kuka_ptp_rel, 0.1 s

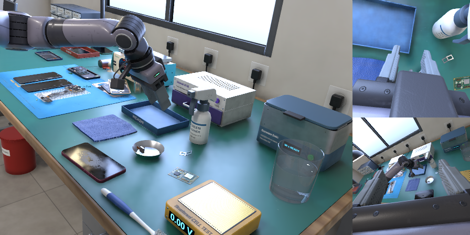R joints 73 9 -34 123 -120 74 50, 363 65 462, 37 91 -18, 83 -41 -39, 94. L joints 24 72 -19 99 49 -82 58, 463 552 106, 35 35 -87, 69 -73 -1, 41. Torso joints 337. Camera 522 -239 416, -1 91 -41, 99 5 9

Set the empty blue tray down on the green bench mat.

L: PTP_REL {A1 1.13, A2 1.01, A3 1.04, A4 1.69, A5 1.74, A6 -2.56, A7 0.22}
L: GRIP(80.7)
